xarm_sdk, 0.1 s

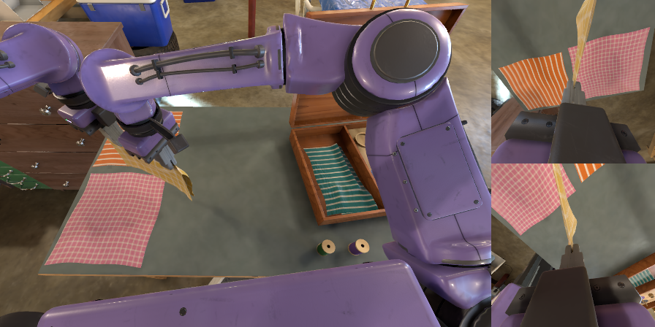R 390 138 196, 0 0 -100, 84 -54 0, 2. L 472 263 196, 0 -1 -100, -84 55 -1, 2. Base. Camera 119 -8 583, 53 -7 -84, -12 -99 0
right.set_servo_cartesian([389.9, 137.7, 195.8, 179.8, 0.0, 57.3])
right.set_gripper_position(21)
left.set_servo_cartesian([471.7, 263.0, 196.1, -179.6, -0.5, -123.1])
left.set_gripper_position(21)
base.move(0.0, 0.0, 0.0)

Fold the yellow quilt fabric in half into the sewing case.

right.set_servo_cartesian([381.0, 143.8, 198.0, 179.9, 0.0, 56.3])
right.set_gripper_position(28)
left.set_servo_cartesian([465.8, 268.3, 198.4, -180.3, -0.2, -124.1])
left.set_gripper_position(28)
base.move(-0.1, 0.0, 0.0)
